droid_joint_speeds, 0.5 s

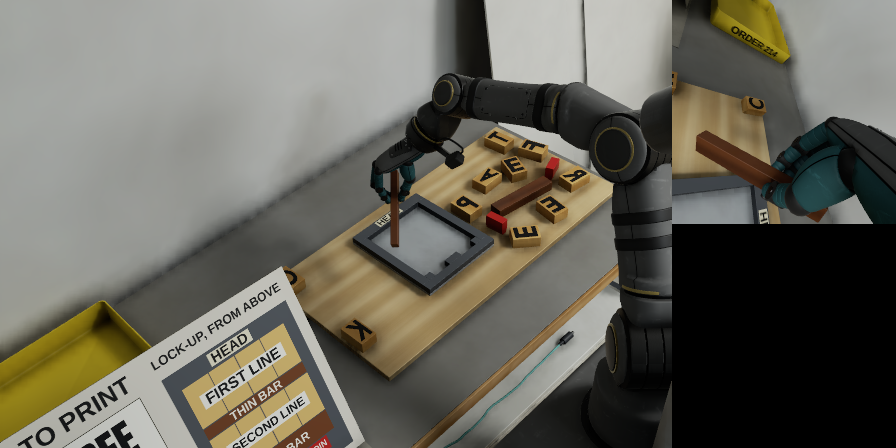R joints 45 31 43 85 12 49 -63, 558 -23 153, 1 -1 -100, 70 72 0, 7, tips 13 30 104, 17 50 105, 4 49 106. Torso joints 522. Base. Camera -239 719 1082, 59 -45 -67, -67 -74 -9

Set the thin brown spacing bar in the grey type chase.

[0.14, 0.06, -0.16, -0.02, 0.33, -0.01, 0.61, 1.00, 0.000, 0.000, 0.000, 0.000, 0.000, 0.000, 0.000, 0.000, 0.000, 0.000, 0.000, 0.000, 0.000]
